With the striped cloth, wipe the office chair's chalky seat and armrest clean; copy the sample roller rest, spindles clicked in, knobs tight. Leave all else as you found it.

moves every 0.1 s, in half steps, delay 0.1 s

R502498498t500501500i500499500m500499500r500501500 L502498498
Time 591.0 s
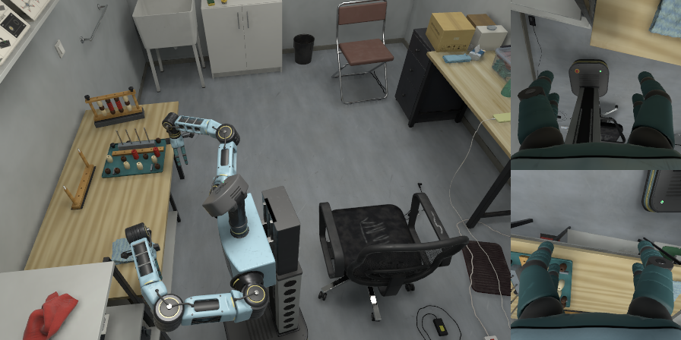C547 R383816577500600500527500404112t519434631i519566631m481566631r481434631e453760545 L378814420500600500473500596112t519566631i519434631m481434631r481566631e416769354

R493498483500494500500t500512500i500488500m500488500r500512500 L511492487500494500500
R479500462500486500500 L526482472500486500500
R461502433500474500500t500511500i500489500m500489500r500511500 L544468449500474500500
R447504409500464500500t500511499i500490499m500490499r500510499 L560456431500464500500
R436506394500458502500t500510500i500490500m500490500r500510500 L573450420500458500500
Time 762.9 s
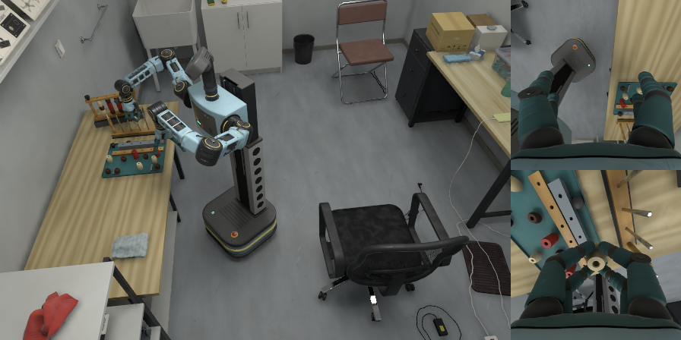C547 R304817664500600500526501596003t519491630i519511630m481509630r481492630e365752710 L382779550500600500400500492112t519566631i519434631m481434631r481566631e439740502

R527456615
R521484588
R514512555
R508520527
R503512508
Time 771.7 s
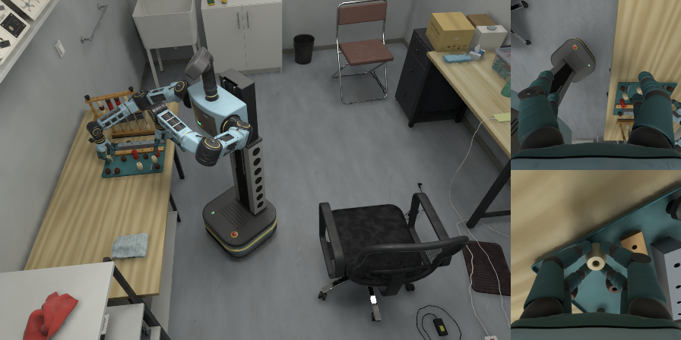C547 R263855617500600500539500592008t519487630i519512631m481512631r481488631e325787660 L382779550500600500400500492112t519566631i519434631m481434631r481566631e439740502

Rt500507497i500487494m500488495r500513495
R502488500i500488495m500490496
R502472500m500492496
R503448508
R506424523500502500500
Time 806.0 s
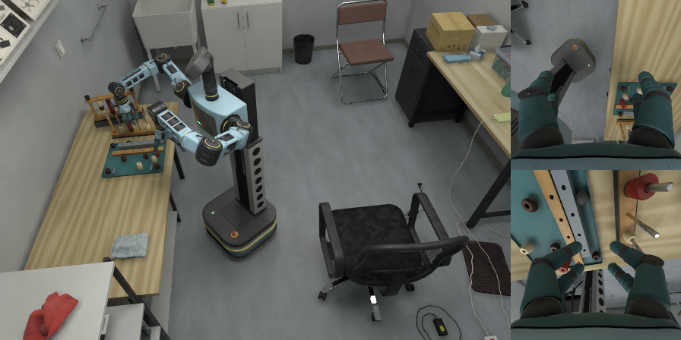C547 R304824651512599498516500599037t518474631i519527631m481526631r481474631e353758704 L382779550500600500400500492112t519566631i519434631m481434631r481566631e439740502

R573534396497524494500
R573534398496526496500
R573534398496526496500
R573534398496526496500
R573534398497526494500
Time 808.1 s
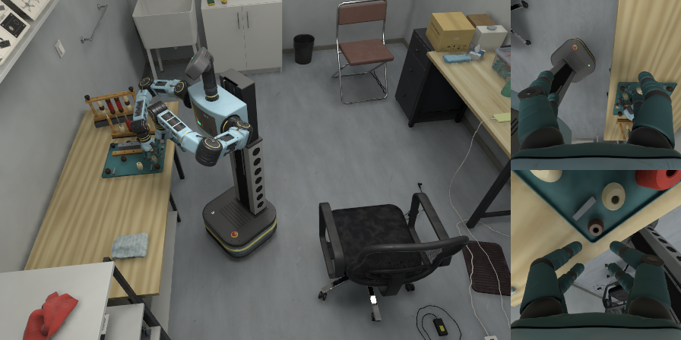C547 R340842598517598488558500582037t518474631i519527631m481526631r481474631e331780680 L382779550500600500400500492112t519566631i519434631m481434631r481566631e439740502

hold
R504524500
R504550498
R504568500
R502570500500500502500
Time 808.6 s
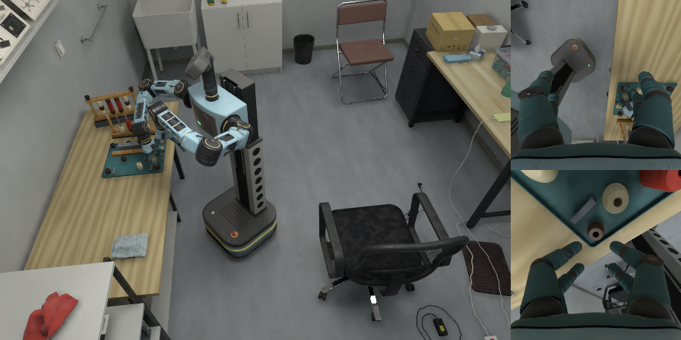C547 R340849597518598488558499582037t518474631i519527631m481526631r481474631e331783679 L382779550500600500400500492112t519566631i519434631m481434631r481566631e439740502

R504558500
R504540500
R504520500
hold
hold
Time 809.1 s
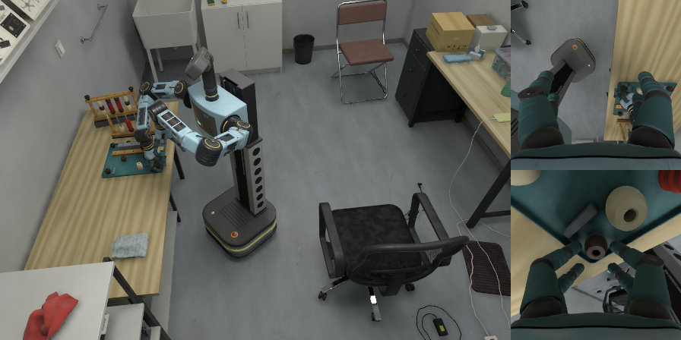C547 R340858598517598488558500582037t518474631i519527631m481526631r481474631e331786678 L382779550500600500400500492112t519566631i519434631m481434631r481566631e439740502

hold
Rt500505500i500495500m500495500r500505500
hold
Rt500505500i500495500m500495500r500505500
Rt500505500i500495500m500495500r500505500
Rt500501500i500498500m500499500r500501500
Rt500504499i500493498m500495499r500505499
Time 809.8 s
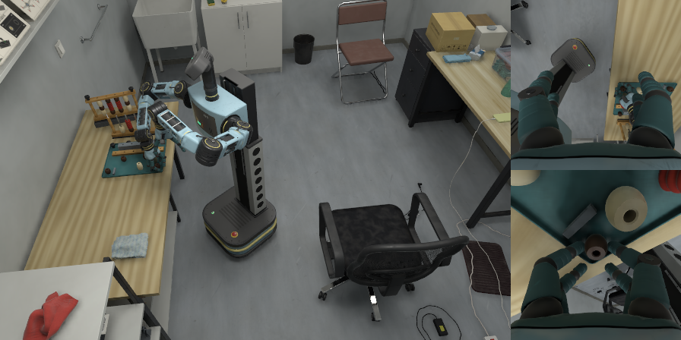C547 R340858598517598488558500582028t518479631i519523632m481520631r481480631e331786678 L382779550500600500400500492112t519566631i519434631m481434631r481566631e439740502

R502500500t500507497i500488496m500491497r500509497
Rt500509497i500486495m500489496r500511496
R502496500
R502480500t500509498i500485496m500494498r500506498
R502458502
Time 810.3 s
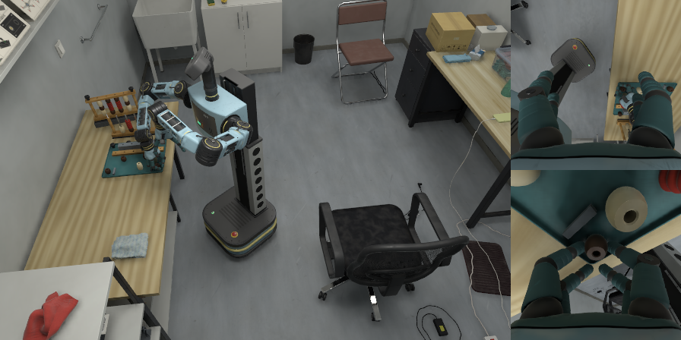C547 R340858598517598488558500582026t518479631i519522631m481510627r481490627e331785678 L382779550500600500400500492112t519566631i519434631m481434631r481566631e439740502

R497428510
R490406523500496500500
R476412550500492500500
R461430579500488500500
R452448600500484498500
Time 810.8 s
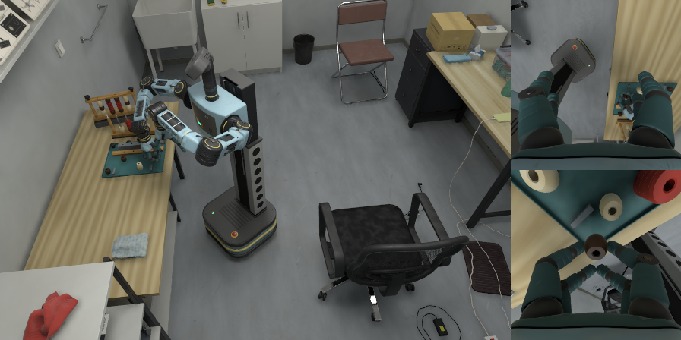C547 R337842603517598488556501583026t518479631i519522631m481508627r481492627e335776687 L382779550500600500400500492112t519566631i519434631m481434631r481566631e439740502

R447454608502484498500
R447456610502484500500
R447456610502484500500
R447456610500482500500
R445458610500482500500
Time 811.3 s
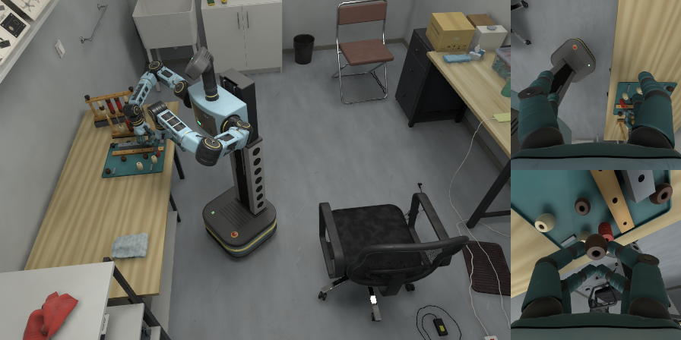C547 R325832627518598490545501589026t518479631i519522631m481508627r481492627e348762701 L382779550500600500400500492112t519566631i519434631m481434631r481566631e439740502

R445458610502484500500e548472530
R447458610502484500500
R447458610502484500500
R447458610502484500500
R447456610502484500500
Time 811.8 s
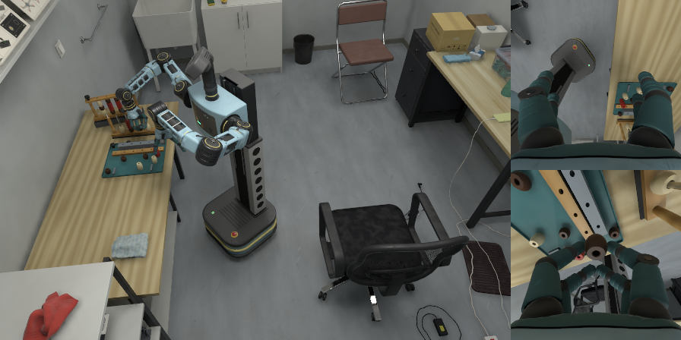C547 R313823651519598492534501594026t518479631i519522631m481508627r481492627e358756707 L382779550500600500400500492112t519566631i519434631m481434631r481566631e439740502

R447456610502484500500
R447458610502484500500
R449464604502484500500
R463490579502488502500
R478516548502492502500
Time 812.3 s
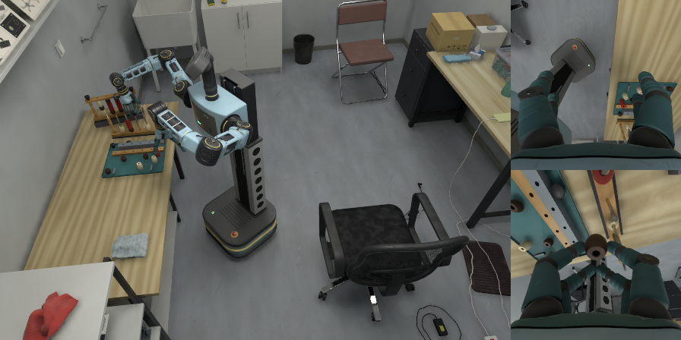C547 R301814675521598494522501598026t518480631i519521631m481508627r481492627e360754708 L382779550500600500400500492112t519566631i519434631m481434631r481566631e439740502

R492522523
hold
hold
R502500500502500500500
hold
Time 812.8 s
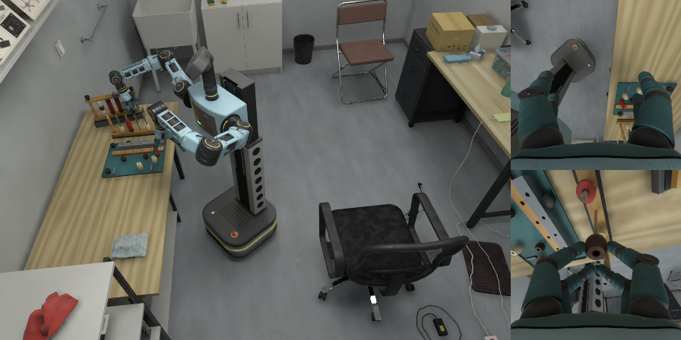C547 R298817679520598495520500598026t518480631i519521631m481508627r481492627e359754707 L382779550500600500400500492112t519566631i519434631m481434631r481566631e439740501

hold
R504504498
R504508498
R504512498
R502516500
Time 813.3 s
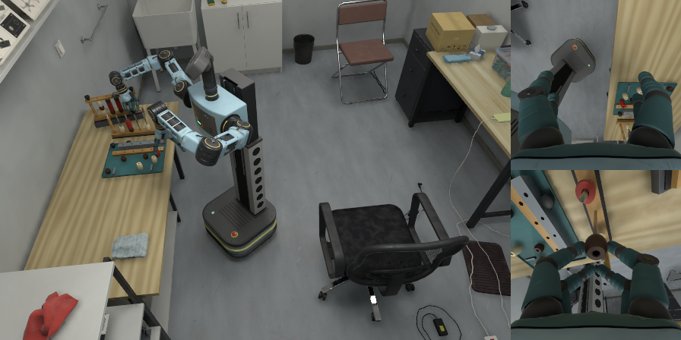C547 R298818679520598496520500598026t518480631i519521631m481508627r481492627e359755707 L382779550500600500400500492112t519566631i519434631m481434631r481566631e439740502

R502530500
R502546500e490512497
R504564498e490516497
R502574498
R502582500
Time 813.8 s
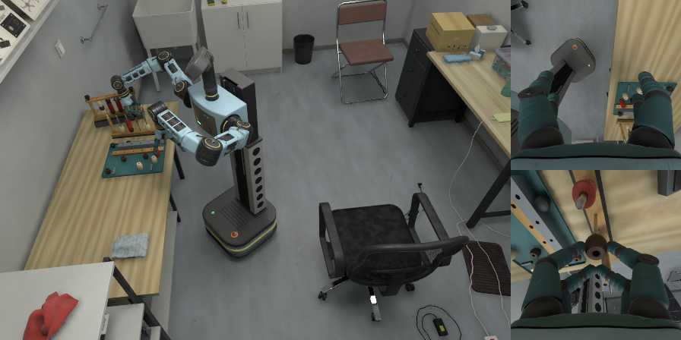C547 R298828679521598496520500598026t518480631i519521631m481508627r481492627e357757707 L382779550500600500400500492112t519566631i519434631m481434631r481566631e439740502

R502582500
R504568500
R504550500
R504528500
hold
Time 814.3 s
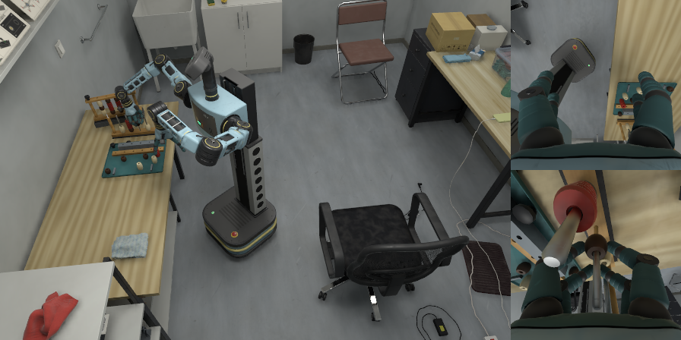C547 R298844679521598496520500598026t518480631i519521631m481508627r481492627e353759705 L382779550500600500400500492112t519566631i519434631m481434631r481566631e439740502

hold
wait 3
Rt500505499i500493498
R502498500t500501500i500501500
Rt500498500i500502500m500502500r500498500
Rt500496500i500504500m500505501r500495501
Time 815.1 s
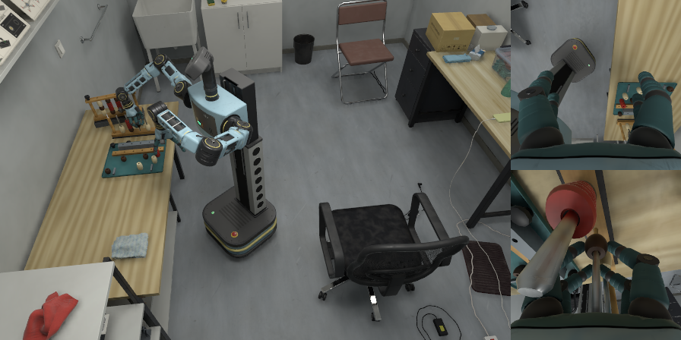C547 R298844679520598496520500598028t518479631i519523631m481508627r481492627e353759705 L382779550500600500400500492112t519566631i519434631m481434631r481566631e439740502

Rt500492500i500506500m500513502r500487502
Rt500494500m500514503r500486503
Rt500498500i500502500m500513503r500487503
Rm500509502r500491502
R502490500
